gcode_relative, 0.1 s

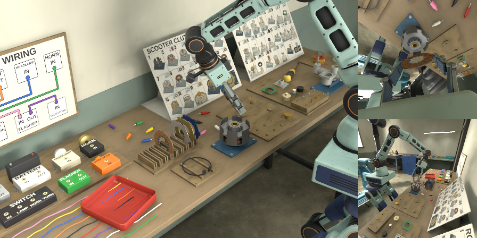R 442 30 996, -30 -39 -87, 80 -59 -1, 96. Base. Camera -227 1211 1778, 52 -67 -53, -80 -60 -2

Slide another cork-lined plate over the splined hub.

G91 G1 X-7.9 Y-9.6 Z-8.9 A-1.4 B0.8 C-1.2 S91.7
